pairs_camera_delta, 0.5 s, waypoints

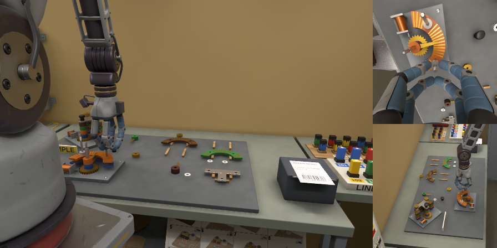R -227 62 760, -1 96 30, 32 -28 91, 12, tips 18 -13 146, 18 15 146, -18 5 144, -18 -8 144. Base. Camera 388, 1 -95 -31

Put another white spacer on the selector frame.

position x=+0 y=+24 z=+8 rotation rx=+0.4 ry=+0.1 rz=-0.3 grip=-1 thumb thumb_x=+0 thumb_y=-1 thumb_z=+0 index index_x=+0 index_y=+1 index_z=+0 middle middle_x=+0 middle_y=+1 middle_z=+0 ring ring_x=+0 ring_y=-1 ring_z=+0 | base forward=+0 left=+0 turn_left=+0.0
